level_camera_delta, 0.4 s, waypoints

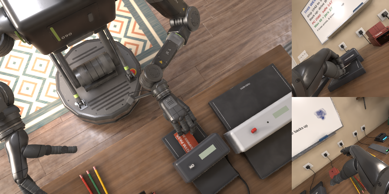R -177 596 -17, 86 43 -27, -27 -6 -96, 96, tips 15 -12 123, 21 106 124, 4 106 125, -13 107 122, -28 104 102. L 132 885 112, 42 63 -65, -34 78 53, 0, tips 15 -32 125, 21 -43 118, 5 -43 114, -13 -68 122, -28 -70 109. Camera 933, 1 96 26, 100 -1 0

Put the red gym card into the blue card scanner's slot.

R500500500 L500501500500500500513t499504500i499486506m499487508r500500499l500500500
